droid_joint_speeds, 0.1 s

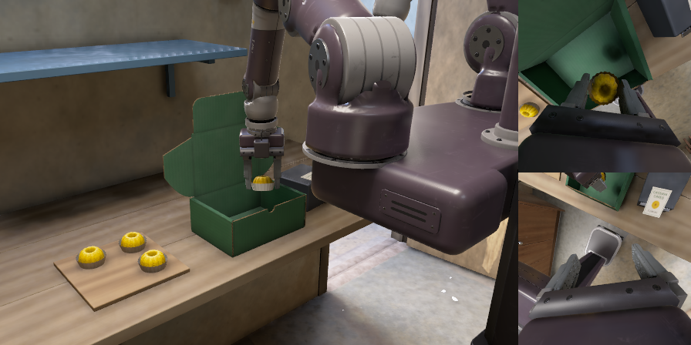R joints 8 7 6 138 35 33 108, 322 -158 324, 6 30 -95, 56 -80 -22, 94. L joints -25 66 -10 99 7 21 157, 468 -10 121, 3 -6 -100, -66 -75 3, 53. Torso joints 829. Base. Camera -309 658 538, 71 -60 -36, -64 -76 0

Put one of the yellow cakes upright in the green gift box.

[-0.01, 0.00, 0.00, 0.00, 0.00, 0.00, 0.02, 0.00, -0.07, 0.03, -0.01, -0.08, -0.10, 0.07, 0.08, 0.44, 0.000, 0.000, 0.000, 0.00]
